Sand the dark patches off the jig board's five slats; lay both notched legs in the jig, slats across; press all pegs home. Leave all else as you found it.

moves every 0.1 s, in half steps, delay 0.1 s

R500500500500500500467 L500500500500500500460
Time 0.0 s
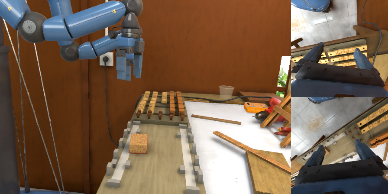C513 R488530468500600500547500588094e411492460 L487549568500600500547500588094e413516551

R500506492500486500500 L514502509496496501460
R501518477501464499500 L535506519489490502460
R502528468503450497500 L554508531480484505500
R504532463502444496500 L568508540477480508460
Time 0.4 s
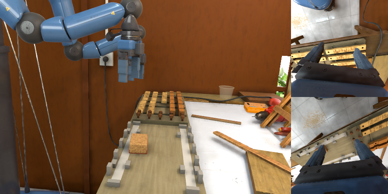C513 R488533465501600501530499595084e411492459 L492550571499600494542506590084e417515553

R505530462500442497500 L574506543474478508460
R503530462500442497500 L575506542474478508460
R503530462502444496500 L574506543476478506460
R500530462503444497500 L574506543476478506466
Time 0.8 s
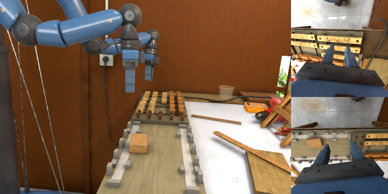C513 R489540456502600503487498599061e409494454 L509552580495596474526527593026e436508563

R501528463503442497500 L565508537476478506500
R503530462502442496500 L553508530477478505500
R503530462502442496500 L539516521484484504500
R501530463500442497500 L529528516
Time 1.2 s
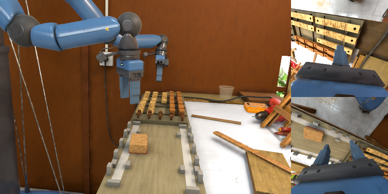C513 R490547448503600506445497584061e408495450 L522554588496590456509544589000e453494576

R503530462502442496500 L518530510
R503530462502442496500 L507522504
R501530460502442496500 L500512500
R501530463502442496500 L497504500500500500500
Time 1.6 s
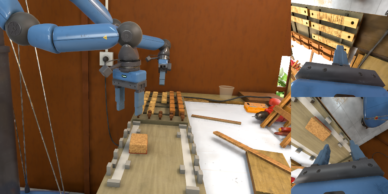C513 R490554439502600508414498551061e409493446 L525559590496589455508545589000e459487580

R501528463500444497500
R501526466500446497500
R501522472501456499500 L500500500
R502514482501470499500
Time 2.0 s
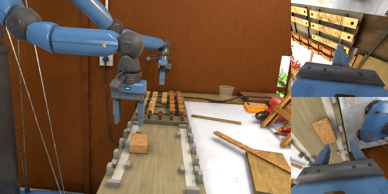C513 R490560431500600510401499512061e412490441 L525560590496589455508546589000e459487580

R500508489500484497500
hold
hold
R500498500500500500500
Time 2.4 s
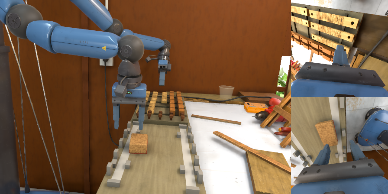C513 R491562429500599510400500501061e414488439 L525560590496589455508546589000e459487580

hold
hold
R496500498 L500500497 B500500501
R493500496 L500500494500502500500 B501501502
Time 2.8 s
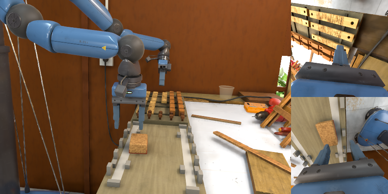C513 R491562429500599511400500501061e414488439 L525560590496589455508546589000e459487580

R490500493500502500500 L499500490 B502501504
R488500490 L499500487500502500500 B503501505
R483500488500504500500 L501500483500502500500 B503502507
R481500485 L501498480500504500500 B504502508
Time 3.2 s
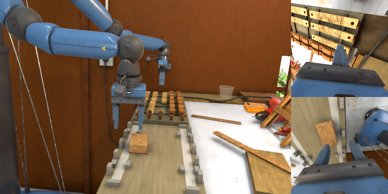C513 R490562429500599511400500501061e413490440 L525560589496589455508546589000e459488580

R478500482500504500500 L499498479500504500500 B505502509
R475500479500504500500 L498500474500504500500 B506503510
R471500478500504500500 L499500470500504500500 B506504512
R468500475499506501500 L501500469500506500500 B506503513
